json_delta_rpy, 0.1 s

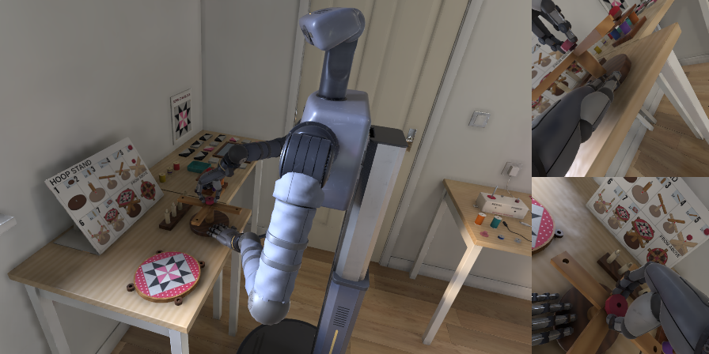R 448 -120 976, 0 1 -100, 97 24 0, 29, tips 15 22 124, 24 66 125, 6 67 126, -10 43 56, -22 41 51. L 332 -36 826, 24 -19 -95, -73 62 -31, 31, tips 56 -104 74, 27 -145 95, 5 -153 102, -18 -145 97, -40 -124 84. Base. Camera 23 831 1650, 19 -86 -48, -96 -25 8

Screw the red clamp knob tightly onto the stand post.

{"right": {"position": {"x": 0.7, "y": 0.2, "z": 0.1}, "rotation": {"roll": 0.1, "pitch": 0.2, "yaw": -10.8}, "grip": 0.15}, "left": {"grip": 0.17}}
